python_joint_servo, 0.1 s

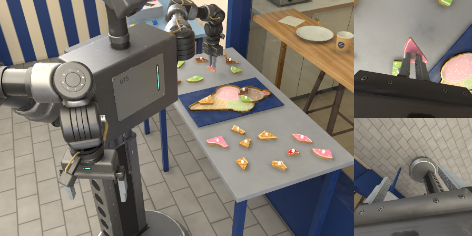R joints 158 45 -137 117 -79 41 -163, 409 -380 1285, 0 0 -100, -77 -64 0, 110. L joints 92 140 -112 69 -70 6 -79, -170 749 932, -1 0 -100, 99 -17 -1, 13. Torso joints 827. Base. Camera 957 -664 1945, -56 56 -61, 72 69 -3
right.servo_j([2.751, 0.787, -2.386, 2.043, -1.381, 0.718, -2.841])
right.gripper.move(0.110)
left.servo_j([1.603, 2.438, -1.950, 1.197, -1.226, 0.098, -1.384])
left.gripper.move(0.013)
torso.move(0.827)
base.move(0.000, 0.000, 0.000)

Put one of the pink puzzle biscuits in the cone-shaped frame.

right.servo_j([2.754, 0.785, -2.385, 2.038, -1.385, 0.723, -2.845])
left.servo_j([1.556, 2.479, -1.946, 1.508, -1.187, 0.038, -0.912])
left.gripper.move(0.012)
torso.move(0.825)
